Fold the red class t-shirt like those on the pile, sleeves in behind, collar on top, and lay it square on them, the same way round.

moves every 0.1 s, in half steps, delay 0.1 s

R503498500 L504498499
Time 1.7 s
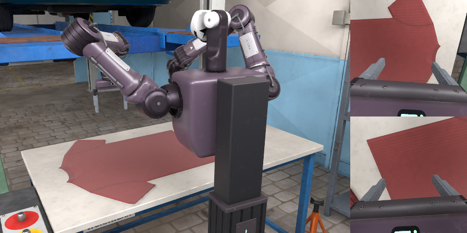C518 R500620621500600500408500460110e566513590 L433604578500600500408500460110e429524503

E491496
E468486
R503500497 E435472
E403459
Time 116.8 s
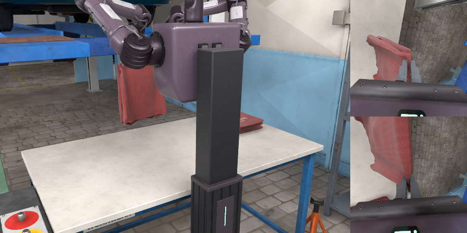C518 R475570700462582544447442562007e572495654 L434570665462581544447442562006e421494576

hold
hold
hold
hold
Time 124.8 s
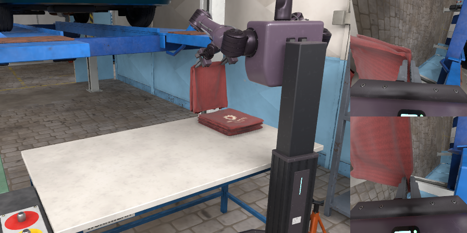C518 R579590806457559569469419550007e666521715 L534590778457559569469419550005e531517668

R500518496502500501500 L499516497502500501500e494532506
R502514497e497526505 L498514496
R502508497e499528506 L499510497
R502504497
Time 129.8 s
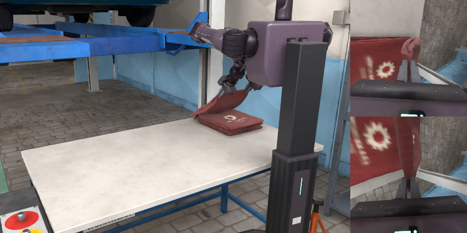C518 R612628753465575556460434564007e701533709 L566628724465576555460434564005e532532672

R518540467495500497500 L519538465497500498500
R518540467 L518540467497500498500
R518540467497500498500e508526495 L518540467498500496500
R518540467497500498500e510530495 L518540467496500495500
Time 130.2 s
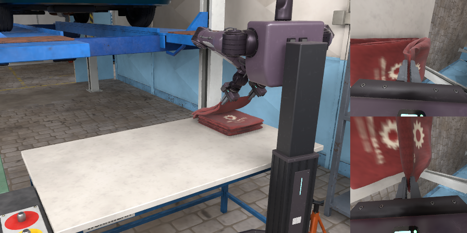C518 R616638746466578553459437566007e703538708 L570637717466577554459437566005e535538673

R517540468497500498500e509528496 L518540467
R517540468497498498500 L517540468497500498500
R516536470498498496500 L516538470497498498500
R516536470498500496500 L514538469495500497500
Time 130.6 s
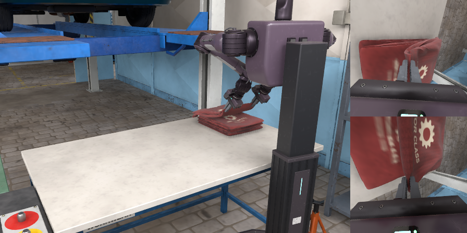C518 R620647739468580551458439567007e705543707 L575647711468579552458439567005e539545674

R515534472497500498500 L513534471e512518503
R513532475497500498500 L513530475497500498500
R512526477497500498500 L512526477497498498500
R510522480497500498500 L510524480497500498500
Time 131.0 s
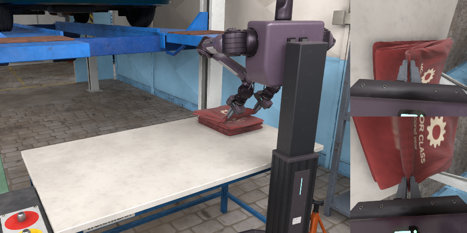C518 R623654734469581549457442569007e705546707 L578654706469581549457441569005e542550675

R508520484 L509520482497500498500
R507516485498500499500 L507516485
R507512488498500499500 L506512487498500499500
R505508491498500499500 L505508489
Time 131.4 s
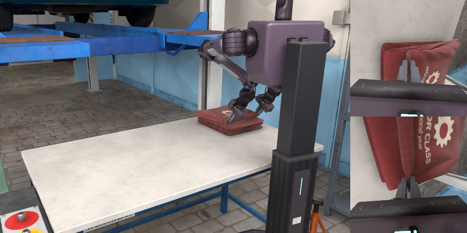C518 R625658731469582548457443570007e704548707 L579658703469582548457443570005e543553674

R502504492 L501504494498500499500
hold
hold
hold
hold
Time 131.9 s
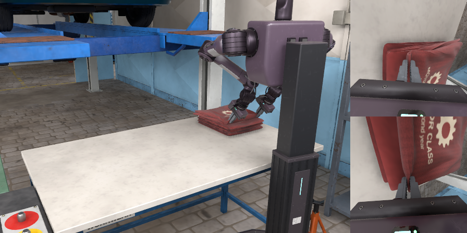C518 R625659731470582548456443570007e704548707 L579659703469582548457443570005e543554674

R501500494 L500500493501500498500
R504502493 L502502489
R506504490502500501500 L506506487502500501500
R506506487503500502500 L507508485503500502500
R506508487505500503500 L507508485503500502500
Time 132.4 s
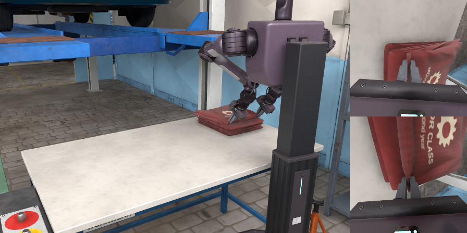C518 R626659730469582549457442569007e705549706 L580659701469581550457441569006e545556674

R506510487 L507510485502500501500
R507512485504500500500 L507514485502500501500
R507512485504500500500 L508514484503498499500
R508512486502500501500 L508514486501498498500
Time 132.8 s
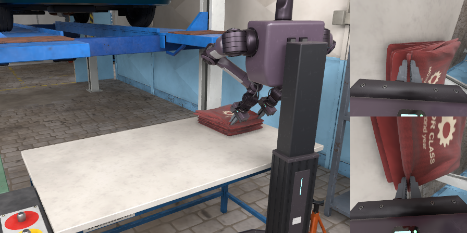C518 R627661728467578553459438567008e705551706 L581661700467578553459437566007e549559674

R507514488500498500500 L506514487498500499500
R507512488 L506512487
hold
hold
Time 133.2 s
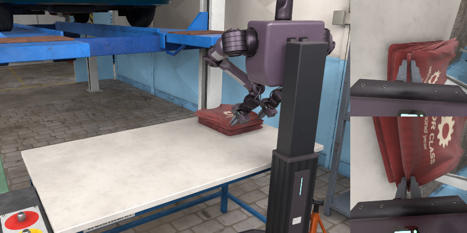C518 R627661728466577554459436565008e705551706 L582661699465576555461435565007e551561674

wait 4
L505510489
hold
hold
R505502491 L505502489494498494500
R505494491495500497514 L504494490494498494515
R503492495495500497500 L502492492494500494500
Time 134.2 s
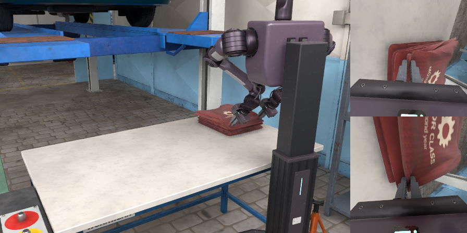C518 R628661728466577554459436565008e706551705 L582660699466577554460436565006e550560674

R500492496495500497500 L501494494494500494500
hold
hold
R500498496499500497500 L500498496498500499500
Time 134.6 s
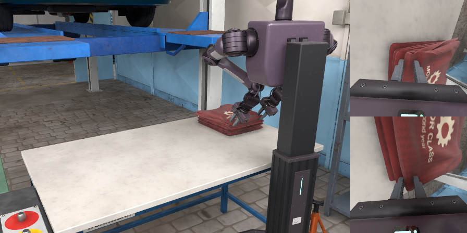C518 R628660727467579552459438567022e706550705 L582660699467579552459438567022e548559674

R502498492498500496500 L502498492497500498500e501490503
R506498487495500497500 L506498487497500498500
R509498482495500497500 L509498482495500497500
R509498477493500496500 L512498477491500495500
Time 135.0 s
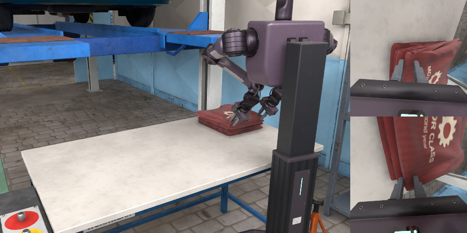C518 R629660726469581550457441568022e707549705 L583660697468580550458441569022e548558674

R511496474491500495500e514496492 L511496474491500495500
R514494473491500495500e520500487 L511496474491500495500
R515496472491500495503e518504485 L514496473493500493500
R514494473491500495500 L514492473493498493500e496490502
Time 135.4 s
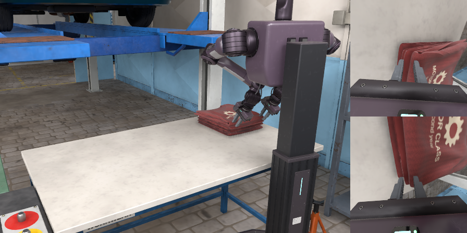C518 R632659720472585545455447572022e712548702 L586659692472585545455447572022e546558674

R511488474490500494508 L513488475491498495508e503480507
R511480479490500494500e516496489 L512482477491500495500e505470508
R510476480493500493514e522500483 L510476480491500495514e505460510
R508470484493500493500 L508468484491500495500e494462506
